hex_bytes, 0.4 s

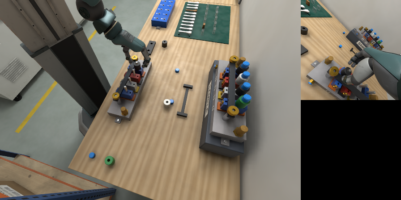R -74 421 429, 0 100 -1, 96 0 -28, 42, tips 15 18 124, 21 75 125, 4 76 126. Base. Camera 524, -4 86 50, 100 5 0

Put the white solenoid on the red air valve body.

669A3B76D800800924917800800800800800800800800800800800800
